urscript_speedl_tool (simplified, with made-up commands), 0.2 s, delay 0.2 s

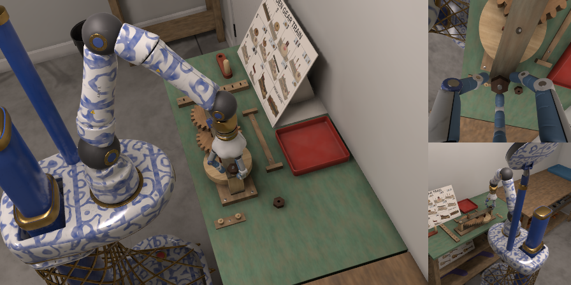R -93 1125 873, 0 100 0, 100 0 5, 43, tips 0 -30 146, 25 14 146, -26 15 146. Base. Camera 2092, -10 75 65, 99 13 0

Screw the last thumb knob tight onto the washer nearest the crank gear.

speedl(in_tool([-0.020, 0.047, -0.091, 0.00, 0.00, -0.30]), a=5)
rq_move(181)
set_thumb([0.000, 0.007, 0.000])
set_index([-0.010, -0.005, -0.002])
set_middle([0.010, -0.007, -0.003])
set_base([0.000, 0.000, 0.00])
